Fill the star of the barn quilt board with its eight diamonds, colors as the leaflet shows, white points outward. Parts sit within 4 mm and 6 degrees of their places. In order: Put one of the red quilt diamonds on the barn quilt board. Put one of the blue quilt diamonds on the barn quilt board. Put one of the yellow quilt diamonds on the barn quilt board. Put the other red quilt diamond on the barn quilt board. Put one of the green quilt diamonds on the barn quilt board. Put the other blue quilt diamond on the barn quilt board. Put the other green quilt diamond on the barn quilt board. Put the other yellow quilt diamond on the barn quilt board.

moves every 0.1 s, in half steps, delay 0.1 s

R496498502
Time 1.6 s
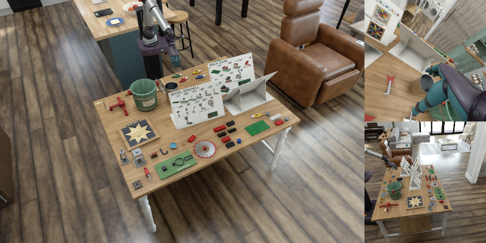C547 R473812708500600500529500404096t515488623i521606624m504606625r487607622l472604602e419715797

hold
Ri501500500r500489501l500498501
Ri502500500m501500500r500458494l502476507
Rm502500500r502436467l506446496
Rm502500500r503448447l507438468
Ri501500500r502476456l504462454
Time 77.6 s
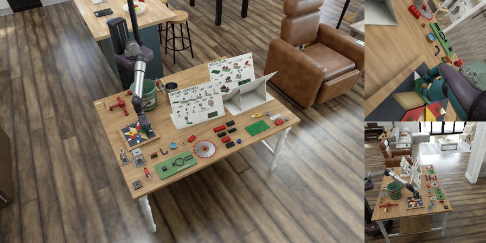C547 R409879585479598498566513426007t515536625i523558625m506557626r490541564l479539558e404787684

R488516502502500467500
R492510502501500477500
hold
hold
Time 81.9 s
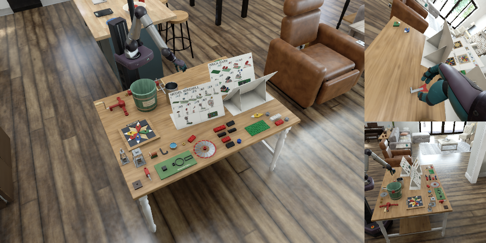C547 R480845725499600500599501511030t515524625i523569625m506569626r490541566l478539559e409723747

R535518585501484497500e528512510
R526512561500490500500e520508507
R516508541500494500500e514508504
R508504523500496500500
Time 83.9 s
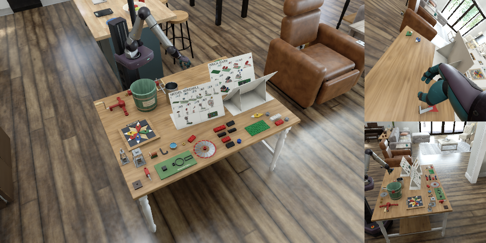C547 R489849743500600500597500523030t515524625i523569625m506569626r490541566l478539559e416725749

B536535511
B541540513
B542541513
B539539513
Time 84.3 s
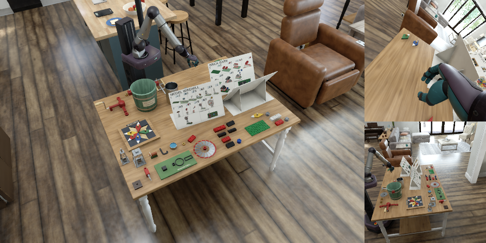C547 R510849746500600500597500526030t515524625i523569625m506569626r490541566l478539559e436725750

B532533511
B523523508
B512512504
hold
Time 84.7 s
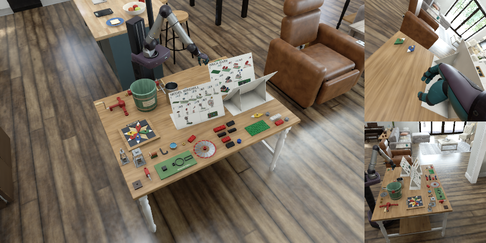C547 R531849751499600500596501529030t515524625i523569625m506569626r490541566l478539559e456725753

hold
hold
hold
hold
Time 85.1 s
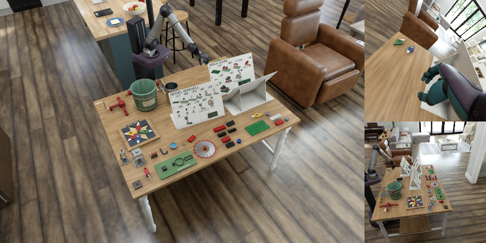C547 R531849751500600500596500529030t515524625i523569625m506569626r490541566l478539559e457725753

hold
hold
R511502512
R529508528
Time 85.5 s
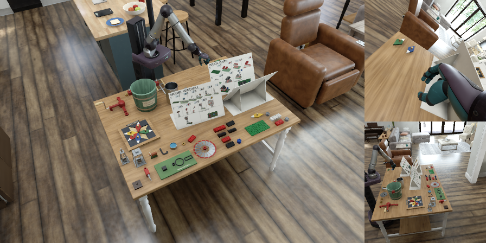C547 R532849751500600500596500529030t515524625i523569625m506569626r490541566l478539559e458725753

R552516549
R569522563
R583526576
R591530582
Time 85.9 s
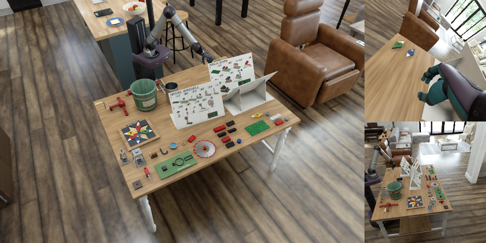C547 R541852759499600500596501529030t515524625i523569625m506569626r490541566l478539559e463728755

R595532587e572554561
R598534588e570560578
R598536588e567566589
R598538588e563574593
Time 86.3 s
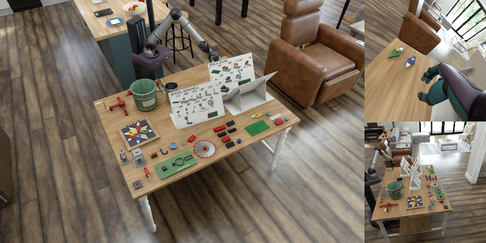C547 R557858774499600500596501529030t515524625i523569625m506569626r490541566l478539559e475737764

R595542587e558582594
R594546583e553590592
R587552580e548596583
R578554571e543600574
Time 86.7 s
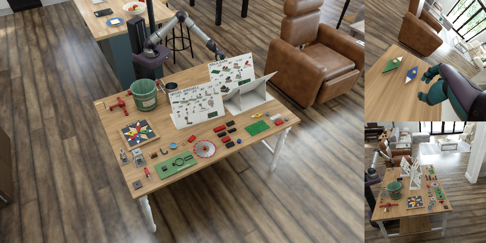C547 R574866788499600500596501529030t515524625i523569625m506569626r490541566l478539559e485750780

R561556558
R545554541
R527544524
R513532511
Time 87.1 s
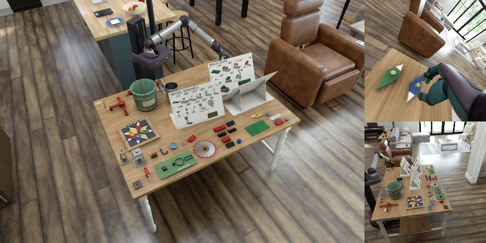C547 R584875798499600500596501529030t515524625i523569625m506569626r490541566l478539559e491765791

R503518505
R498508501
hold
hold
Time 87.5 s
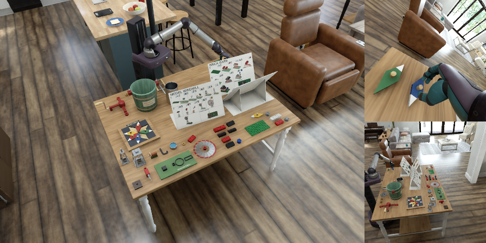C547 R586879799500600500596500529030t515524625i523569625m506569626r490541566l478539559e493770791

hold
R499510498t500506500i500495500m500495500
R500522500
R500532500t500506500i500495500m500494500
R500530500t500505500i500494500m500494500
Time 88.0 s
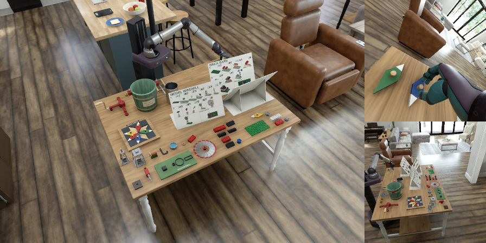C547 R586881798500600500596500529023t515528625i524566626m506566626r490541566l478539559e493771791

R498524501t500505500i500495500m500494500
R496516502t500505500i500494500m500494500
Rt500505500i500494500m500494500
Rt500506500i500494500m500494500
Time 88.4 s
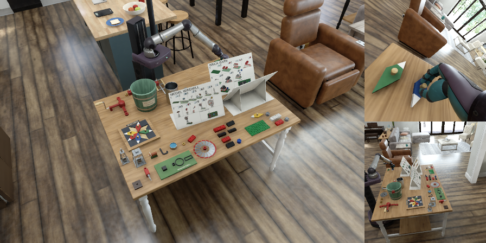C547 R586885799500600500596500529011t515534625i524560626m506559626r490541566l478539559e495774790

R497502499t500507499i500494499m500499499
Rt500504499i500498499m500498499
Rt500504498r500500499l501500499
R497500499m500497499r500500498
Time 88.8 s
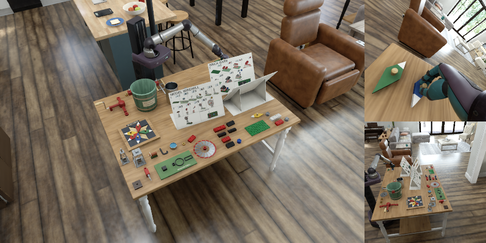C547 R586885799500600500596500529006t515535625i524556626m506557626r490541566l478539559e495774790

R494488497499502498500m500498499l500500498
R489470492499504498500
R477440483499510498500
R466414471500514500500e462422514
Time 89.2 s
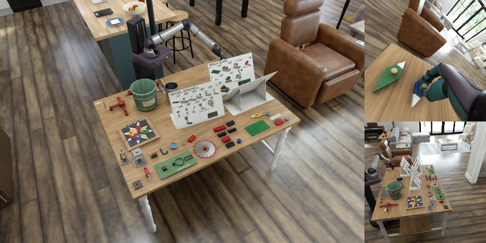C547 R585883798500600500596500528006t515535625i524556626m506556626r491541564l478539558e494773789

R452394458500520500500e449406519
R442384448500526500500e436400521
R436382442500528500500e428400523
R431384437500530500500e421408527
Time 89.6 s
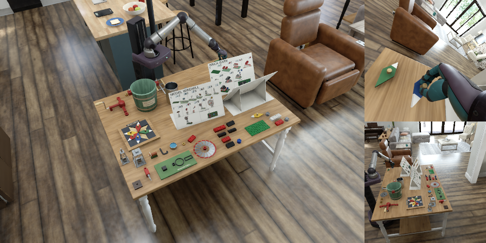C547 R578866791501600500599499516006t515535625i524556626m506556626r491541564l478539557e487758791

R429386434500530500500e419418531
R428390430500532500500e417426532
R423394426500532500500e416434530
R421398422500532500500e415442528
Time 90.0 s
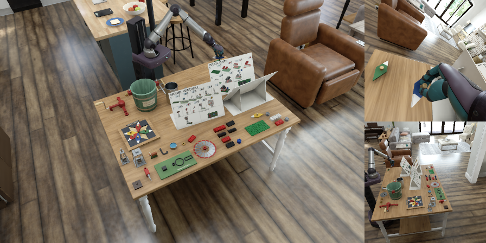C547 R567847780501600500600499499006t515535625i524556626m506556626r491541564l478539557e473742794

R419404419500532500500e418448525
R417408415500532500500e420454521
R416416409498532501500e425460516
R414422406497532499500e427466513
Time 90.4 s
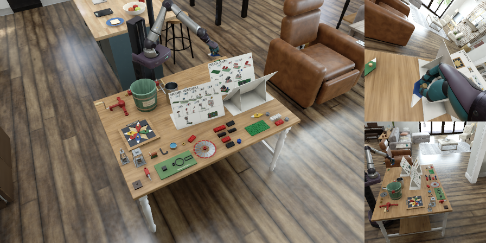C547 R554831767502600500598498480006t515535625i524556626m506556626r491541564l478539557e459732797

R412428402497532499500e431470508
R410434399499532498500e437474505
R411442396499532498500e444478501
R411448391497532499500
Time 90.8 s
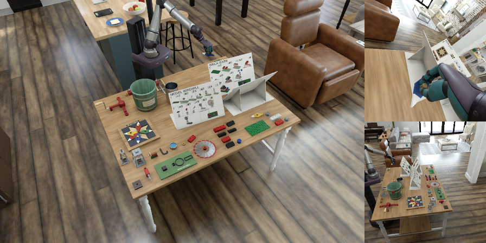C547 R540820750503600499593497463006t515535625i524556626m506556626r491541564l478539557e447726798

R413452391497532499500
R411458387497532499500
R412462386497532499500
R413466383497532499500
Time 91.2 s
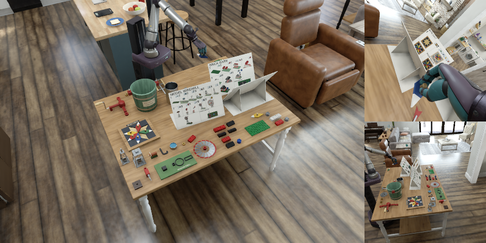C547 R525812732504600497584495446006t515535625i524556626m506556626r491541564l478539557e439722797

R415470382496532497500e495494491
R414474381496532497500
R414480381496532497500
R414482381497532499500
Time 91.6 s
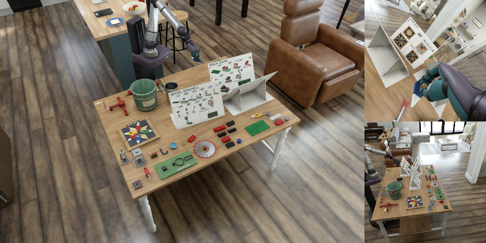C547 R511807712505600495573493432006t515535625i524556626m506556626r491541564l478539557e436721794

R414486381497532499500
R412488382495532498500
R411490384495532498500
R410494385495532498500
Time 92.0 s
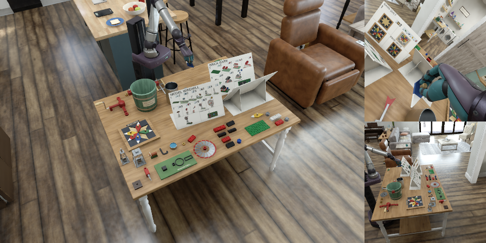C547 R497805692504600493559491420006t515535625i524556626m506556626r491541564l478539557e438719788

R408496386495534498500
R406500387495534498500
R401504390495534498500e532502442
R400508393496532500500e533504436
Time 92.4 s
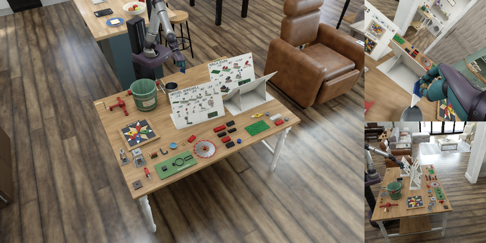C547 R483805673504599489542489410006t515535625i524556626m506556626r491541564l478539557e442718779

R398514396496532500500e533508432
R397518399496534500500e530510426
R393524401495534498500e529512420
R393528404495534498500e526514415
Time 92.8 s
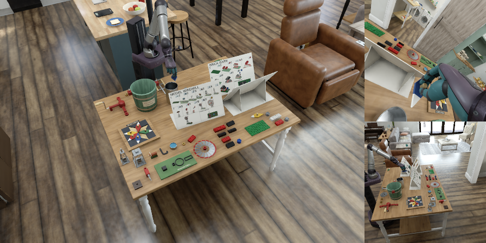C547 R466807655502599487524487404006t515535625i524556626m506556626r491541564l478539557e447719768

R392538407494534501500
R394544410494534501500
R396554414494534501500
R398560417496534500500
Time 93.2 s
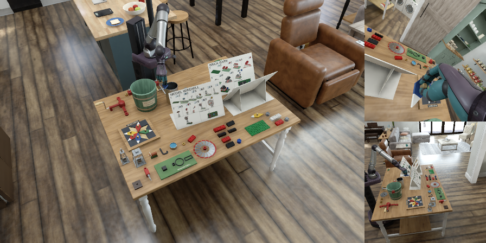C547 R448814639499599484505484401006t515535625i524556626m506556626r491541564l478539557e452722753

R401568420496534500500
R404574420496534500500
R409582422496534500500
R412586423496534502500
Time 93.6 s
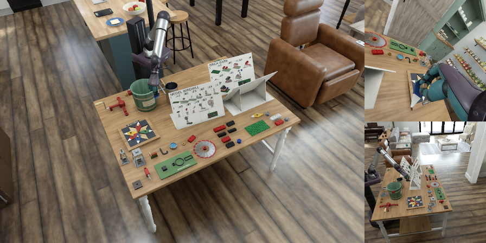C547 R432825625495598483486482403006t515535625i524556626m506556626r491541564l478539557e453728734

R417590423498532501500
R421592422498532501500e540610394
R425596422498532501500e548632401
R428598423498532501500e555656408
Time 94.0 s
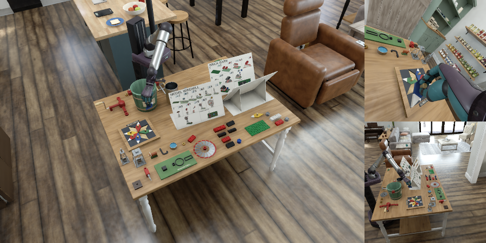C547 R418841612492598484468482407006t515535625i524556626m506556626r491541564l478539557e456742715

R434598425498530501500e548672417
R438594429498528501500
R449586441498524501500
R461576453498520501500
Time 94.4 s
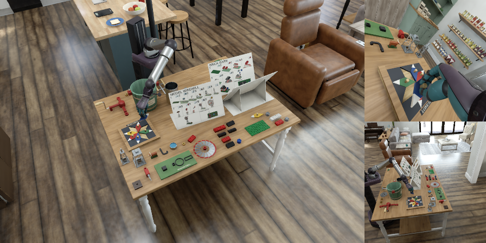C547 R406857599488598485452481414006t515535625i524556626m506556626r491541564l478539557e464769701

R474558469498514501500
R483542482498508501500
R493522492
hold
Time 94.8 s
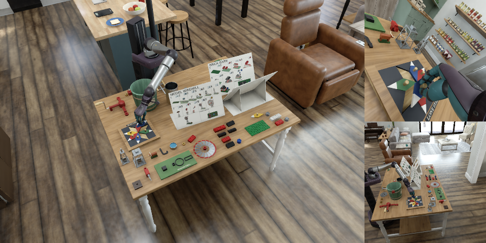C547 R402867593487598486446481418006t515535625i524556626m506556626r491541564l478539557e464787695

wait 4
R499498503
hold
hold
R498502508496498497500
R497508511494496494500
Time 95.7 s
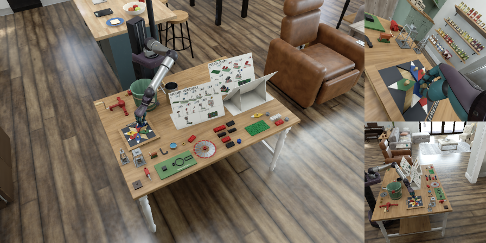C547 R402868593487598485446480418006t515535625i524556626m506556626r491541564l478539557e464789694

R495514512
R497520506
R500528504
R501532502
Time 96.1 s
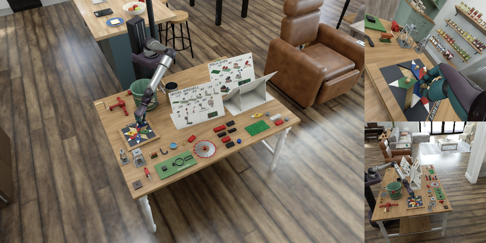C547 R402871594490598483446480418006t515535625i524556626m506556626r491541564l478539557e461783693

R500530504496500502500
R500528504495500503500
R501524506494500506500
R504520507
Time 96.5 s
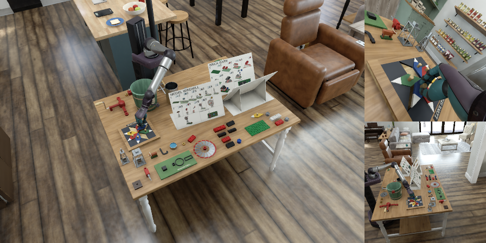C547 R402876595488598481447478418006t515535625i524556626m506556626r491541564l478539557e460786692

R508514510498500501500
R508508510503500496500
R501510506512500489500e495510496
R495512498522500481500e480520484
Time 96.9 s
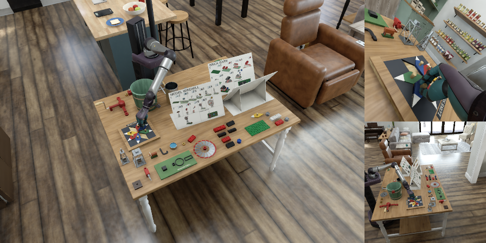C547 R403879596488597481447478418006t515535625i524556626m506556626r491541564l478539557e461787692

R492514493527500478500e471524480
R492514493525500479500e461518476
R494510497517500486500e470510482
hold
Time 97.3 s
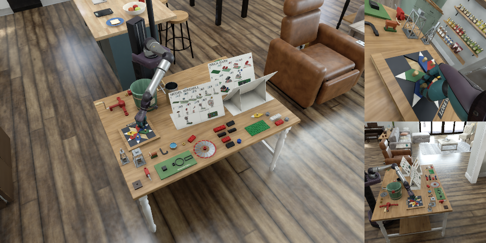C547 R402882595500600495445496417006t515536625i524557626m506557626r491541564l478539557e457790689

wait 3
Rt500502500m500499500
R499500503t499500500i500500501m500500501
Rt500498500i500502500m500502500
R500496504t500496500i500505500m500505500
R502486508500498500500t500489500i500513500m500512500r500500501l500500501
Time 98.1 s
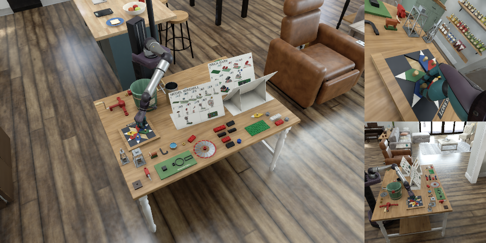C547 R402882595502600498445499416008t515535625i524557626m506557626r491541564l478539557e455790688

R509468513500494500500t500486499i500512499m500515499
R524448532498486501500t500491499i499508499m500509499r500500502l500500502
R541432550498476501500t500498500m500503500
R558424573500466500500i499500500l501500501
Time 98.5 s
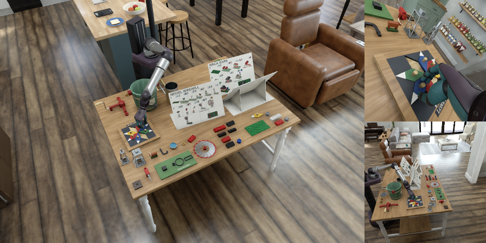C547 R403878597502600498448499415032t515523624i524570625m506571625r491541565l478539559e455785690

R569422588500460500500i500499500e470336558
R576424597500456500500m500499500e447334566
R581428602500454500500
R581430602503452501500
